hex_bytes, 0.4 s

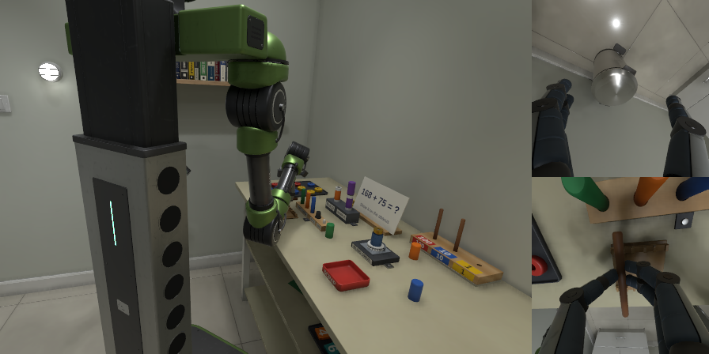R 108 451 1146, -2 100 6, 29 7 -96, 5, tips 0 -10 144, 12 12 147, -12 12 147. L -544 649 1430, -30 96 -1, -67 -21 -71, 126, tips 0 75 145, 12 -74 147, -12 -74 147. Base. Camera 1292, 2 30 95, 100 -5 0

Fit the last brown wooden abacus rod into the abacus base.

9489783CE84C9CD793FFF800800800800800800800800800800800800800800800000800800800800800800800800800800800800
